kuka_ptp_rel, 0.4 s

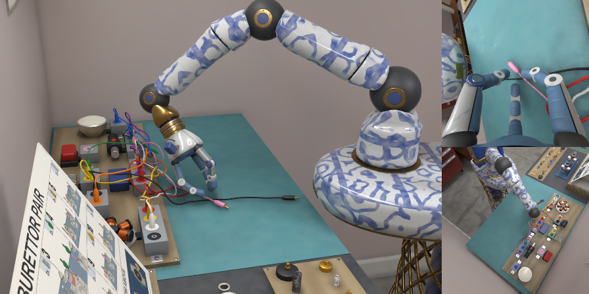R joints 15 59 15 76 9 83 30, 484 40 862, -54 40 -74, 59 -44 -67, 24, tips 0 -20 147, 18 10 146, -18 10 147. Torso joints 538. Base. Camera 407 1186 1476, 4 -91 -41, -100 -4 1

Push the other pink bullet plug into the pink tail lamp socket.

PTP_REL {A1 -1.33, A2 -4.02, A3 -0.11, A4 7.46, A5 -0.42, A6 -6.68, A7 0.74}
GRIP(24.4)
